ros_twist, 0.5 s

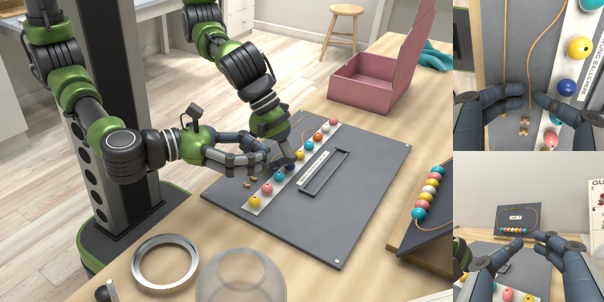R 559 -168 141, 94 34 0, 34 -94 0, 14, tips 0 -16 146, 12 15 147, -12 15 147. L 504 -38 6, 0 0 -100, 100 3 0, 13, tips 0 16 130, 12 -14 131, -12 -14 131. Base. Camera 824 -615 523, -49 65 -59, 80 60 0

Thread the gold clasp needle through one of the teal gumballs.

right_twist: {linear: {x: 0.000, y: 0.000, z: 0.000}, angular: {x: 0.00, y: 0.00, z: 0.00}}
right_gripper: {position: 0.014}
right_thumb: {thumb_x: 0.000, thumb_y: 0.000, thumb_z: 0.000}
right_index: {index_x: 0.000, index_y: 0.000, index_z: 0.000}
right_middle: {middle_x: 0.000, middle_y: 0.000, middle_z: 0.000}
left_twist: {linear: {x: 0.001, y: -0.001, z: -0.010}, angular: {x: 0.00, y: 0.00, z: 0.00}}
left_gripper: {position: 0.013}
left_thumb: {thumb_x: 0.000, thumb_y: 0.000, thumb_z: 0.000}
left_index: {index_x: 0.000, index_y: 0.000, index_z: 0.000}
left_middle: {middle_x: 0.000, middle_y: 0.000, middle_z: 0.000}
cmd_vel: {linear: {x: 0.000, y: 0.000}, angular: {z: 0.000}}
